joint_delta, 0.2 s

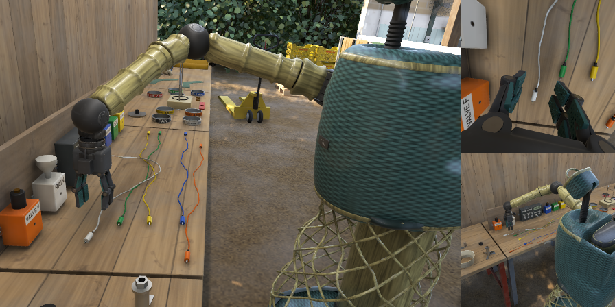R joints 106 16 59 80 -69 -66 -18, 852 18 89, 1 3 -100, -96 29 0, 55. Torso joints 600. Base. Camera 705 879 575, -23 -90 -37, -97 21 9

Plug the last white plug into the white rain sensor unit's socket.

R485476503481496509494500 B500500500
